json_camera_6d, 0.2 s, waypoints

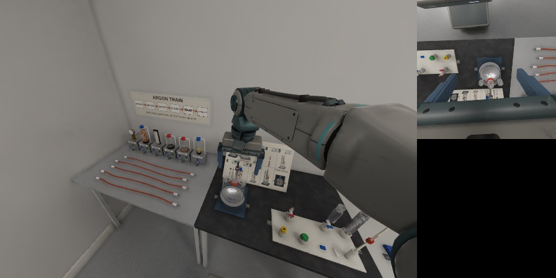R 100 96 471, 0 85 53, -96 -14 23, 110. Base. Camera 763, 0 -85 -53
{"arm": {"position": [0.100, 0.096, 0.471], "rotation": [-0.268, 0.509, -0.818, -0.963, -0.142, 0.228], "gripper": 0.110}, "base": [0.000, 0.000, 0.000]}

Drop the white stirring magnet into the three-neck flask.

{"arm": {"position": [0.099, 0.096, 0.471], "rotation": [-0.268, 0.510, -0.818, -0.963, -0.142, 0.227], "gripper": 0.110}, "base": [0.000, 0.000, -0.111]}
